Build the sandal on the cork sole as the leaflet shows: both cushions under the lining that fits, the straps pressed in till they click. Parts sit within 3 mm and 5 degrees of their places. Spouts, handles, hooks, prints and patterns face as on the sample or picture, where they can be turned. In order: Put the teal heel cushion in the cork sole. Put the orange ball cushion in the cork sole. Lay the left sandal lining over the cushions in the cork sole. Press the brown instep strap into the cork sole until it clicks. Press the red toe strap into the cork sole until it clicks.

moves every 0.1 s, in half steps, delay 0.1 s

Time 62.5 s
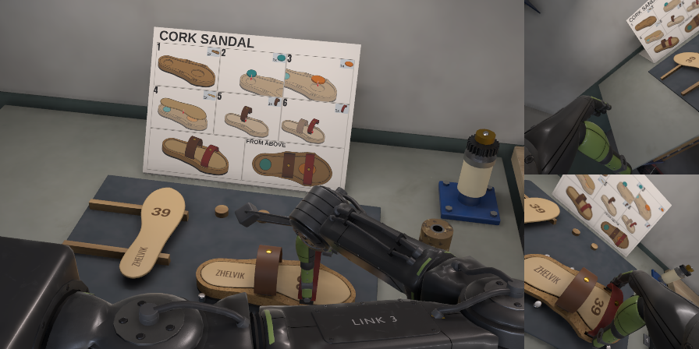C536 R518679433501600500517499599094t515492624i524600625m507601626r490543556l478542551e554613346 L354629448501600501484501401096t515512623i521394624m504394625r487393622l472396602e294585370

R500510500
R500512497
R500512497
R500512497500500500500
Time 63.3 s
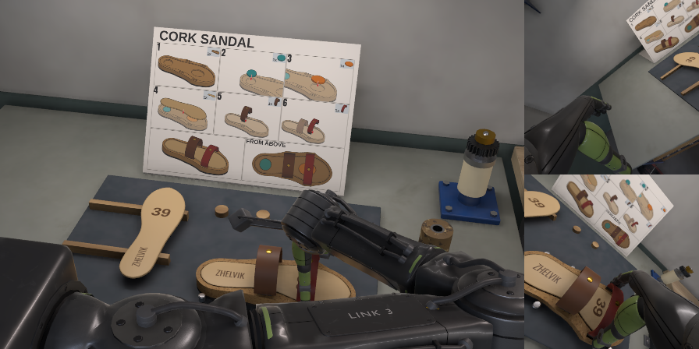C536 R518680434504600500517499599094t515491624i524600625m506600626r490543556l478542551e554613347 L353629448501600501484501401096t515512623i521394624m504394625r487393622l472396602e294585370

R500490497
R500486497
R500488497
hold
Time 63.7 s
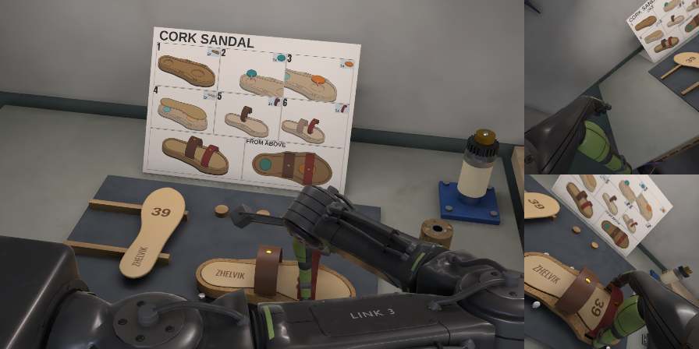C536 R518678434504600500517499599094t515491624i524600625m507600626r490543556l478542551e554612347 L354629448501600501484501401096t515512623i521394624m504394625r487393622l472396602e295585370

R499496498
hold
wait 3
R499502498
R500508497498500501500
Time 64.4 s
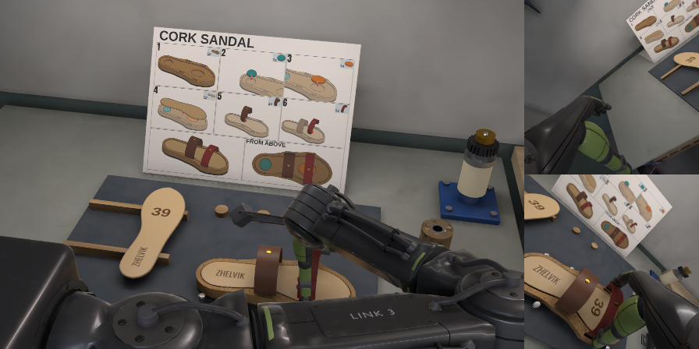C536 R518678434504600500517499599094t515491624i524600625m507600626r490543556l478542551e554612347 L354629448501600501484501401096t515512623i521394624m504394625r487393622l472396602e295585370

R500510497
R500510497
R499510498
R499508498
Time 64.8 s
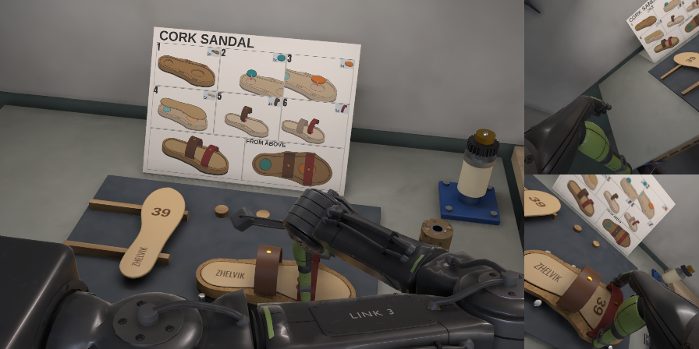C536 R518681434503600499517500599094t515491624i524600625m507600626r490543556l478542551e554613347 L354629448501600501484501401096t515512623i521394624m504394625r487393622l472396602e295585370

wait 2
R502498499
hold
Rt501525504i498485503m500489501
R499502498t501540502i498478503m500481500l500500501
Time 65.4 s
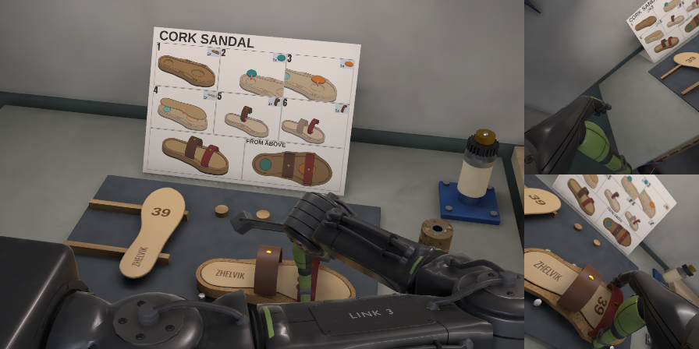C536 R518682434503600499517500599093t515491624i523600626m507600626r490543556l478542551e554613348 L354629448501600501484501401096t515512623i521394624m504394625r487393622l472396602e295585370

R499508498t502545501i498475502m500479499
R499512498m500479499
R500516497500500500500t502546501
R500522497
